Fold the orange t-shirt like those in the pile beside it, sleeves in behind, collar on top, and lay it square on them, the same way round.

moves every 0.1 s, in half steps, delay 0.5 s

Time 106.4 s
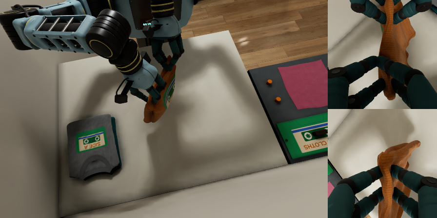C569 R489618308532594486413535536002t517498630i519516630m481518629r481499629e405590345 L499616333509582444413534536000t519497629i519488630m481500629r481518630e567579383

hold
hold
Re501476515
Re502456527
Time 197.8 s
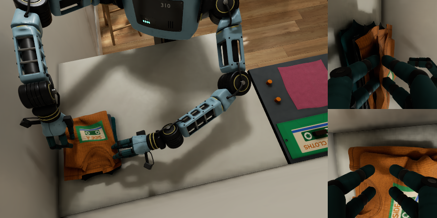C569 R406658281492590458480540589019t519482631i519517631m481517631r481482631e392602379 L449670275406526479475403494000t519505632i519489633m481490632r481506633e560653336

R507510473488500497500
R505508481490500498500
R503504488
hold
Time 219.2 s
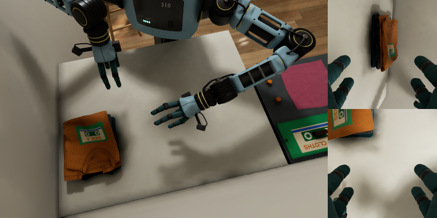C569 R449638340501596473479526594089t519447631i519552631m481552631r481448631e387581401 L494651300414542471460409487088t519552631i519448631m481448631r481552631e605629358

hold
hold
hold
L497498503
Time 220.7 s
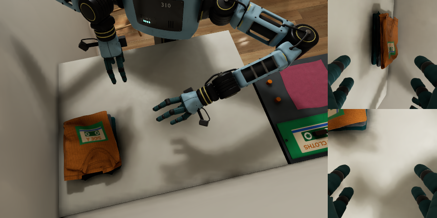C569 R453639344501597475479524595089t519447631i519552631m481552631r481448631e388580401 L495649303415544471459410486088t519552631i519448631m481448631r481552631e607627360

hold
hold
hold
hold
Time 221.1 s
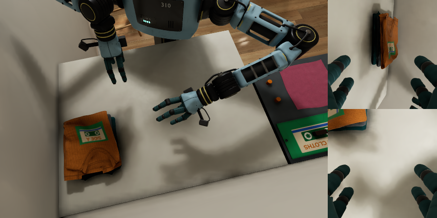C569 R453639344501597475479524595089t519447631i519552631m481552631r481448631e388580401 L495649303415544471459410486088t519552631i519448631m481448631r481552631e607627360

done
